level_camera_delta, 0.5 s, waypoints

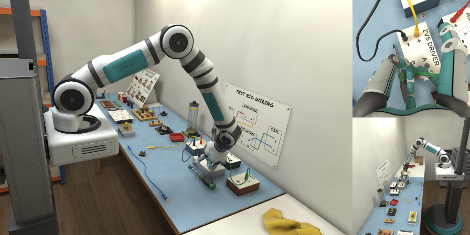R 190 594 992, -18 82 54, 66 51 -56, 4, tips 0 -2 131, 89 -29 145, 15 14 130, -7 5 131, -89 -29 145. Base. Camera 665, 2 36 93, 100 -7 0

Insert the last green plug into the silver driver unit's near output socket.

R499505498498499497502t500520477i500500499m486488487r515483480l501500500 B500500500
